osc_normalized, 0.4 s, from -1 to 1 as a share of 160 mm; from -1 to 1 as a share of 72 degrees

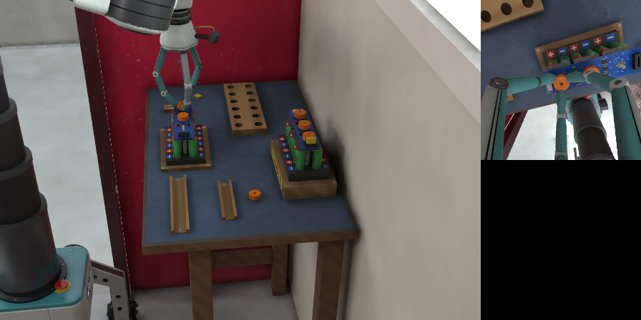R 435 18 100, -1 1 -100, -73 -68 0, 19, tips 0 -15 199, 15 7 199, -13 9 199. Camera 410 -1320 804, 10 83 -55, 99 -12 -1

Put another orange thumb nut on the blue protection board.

[0.000, -0.001, 0.003, -0.004, 0.003, -0.650, 0.96, 0.000, 0.000, 0.000, 0.000, 0.000, 0.000, 0.000, 0.000, 0.000]
